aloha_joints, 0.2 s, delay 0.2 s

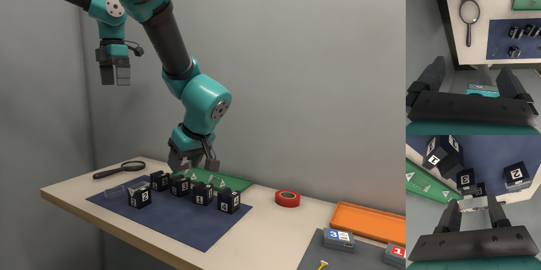R joints -17 48 87 13 41 101, 672 -15 100, 3 50 -87, -100 7 0, 49. L joints -10 28 86 -21 71 18, 643 273 298, 0 0 -100, 0 -100 0, 94. Camera 270 -516 316, 67 71 -22, 73 -68 0
[-0.174, 0.487, 1.505, -0.364, 1.232, 0.309, 1.00, -0.291, 0.838, 1.521, 0.234, 0.717, 1.755, 0.52]

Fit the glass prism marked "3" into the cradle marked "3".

[-0.174, 0.488, 1.505, -0.364, 1.233, 0.309, 1.00, -0.205, 0.895, 1.409, 0.578, 0.825, 1.404, 0.47]
